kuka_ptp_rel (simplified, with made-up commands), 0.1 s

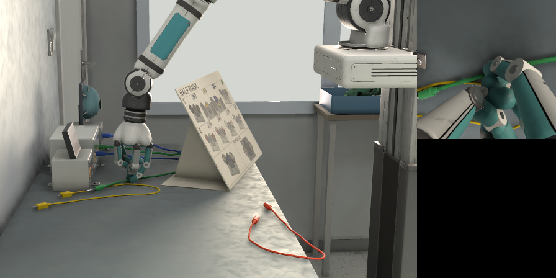R joints -4 65 80 8 28 -145, 691 64 16, 12 8 -99, -79 62 -5, 19, tips 0 31 90, 10 -6 146, 5 10 146, 8 -5 125, 18 3 106. Torso joints 850. Base. Camera 616 1827 515, -8 -97 -22, -100 8 1

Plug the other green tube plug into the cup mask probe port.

PTP_REL {A1 0.41, A2 -0.88, A3 1.93, A4 -0.09, A5 -1.12, A6 1.08}
GRIP(22.4)
